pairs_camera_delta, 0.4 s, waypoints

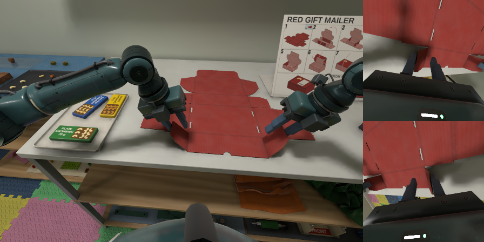R 264 28 457, -32 53 79, 93 31 18, 36. L -13 12 480, 36 59 73, 93 -19 -30, 37. Base. Head 5 43. Camera 394, 0 -73 -68

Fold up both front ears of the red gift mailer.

R: position x=-57 y=-7 z=+1 rotation rx=+0.4 ry=-6.2 rz=+6.3 grip=-1 | L: position x=+58 y=+1 z=-6 rotation rx=-1.0 ry=+6.0 rz=-6.5 grip=-1 | base forward=+0 left=+0 turn_left=+0.0
